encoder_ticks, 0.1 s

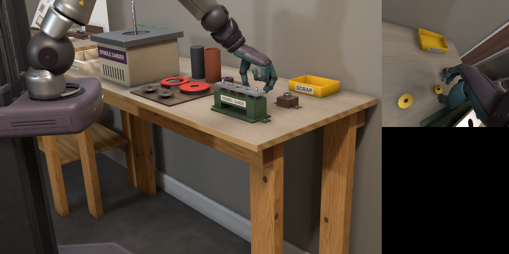R joints -8 35 14 101 -68 23 82, 595 144 50, 0 0 -100, 99 -10 0, 33, tips 15 23 124, 24 71 125, 6 71 125, -10 40 65, -22 40 58. Torso joints 560. Base. Camera 411 -1158 421, -1 94 -34, 100 -1 -6
1962,2441,2209,3200,1276,2311,2978,33,15,23,124,24,71,125,6,71,125,-10,40,65,-22,40,58,560,0,0,2048

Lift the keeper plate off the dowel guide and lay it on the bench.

2195,2386,2433,3212,1441,2301,2590,36,15,20,124,24,74,125,6,74,125,-10,40,65,-21,40,59,560,0,0,2048
